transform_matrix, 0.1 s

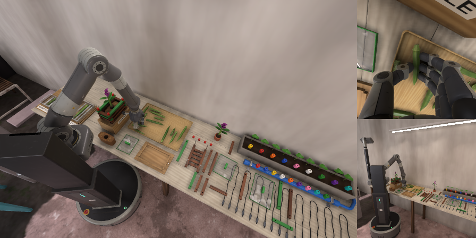R 335 -338 28, 0 0 -100, 98 -19 0, 11, tips 0 -19 176, 30 15 178, 0 15 178, -30 15 178. Base. Camera -421 -517 1139, 57 -11 -81, -10 -99 6
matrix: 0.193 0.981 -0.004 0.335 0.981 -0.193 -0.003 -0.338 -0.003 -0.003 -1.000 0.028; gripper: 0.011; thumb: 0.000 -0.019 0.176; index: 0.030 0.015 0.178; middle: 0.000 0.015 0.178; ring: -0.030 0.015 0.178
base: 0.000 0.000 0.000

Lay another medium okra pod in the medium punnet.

matrix: 0.192 0.981 0.000 0.335 0.981 -0.192 -0.003 -0.337 -0.003 0.001 -1.000 0.035; gripper: 0.000; thumb: 0.000 -0.012 0.173; index: 0.030 0.012 0.177; middle: 0.000 0.012 0.177; ring: -0.030 0.012 0.177
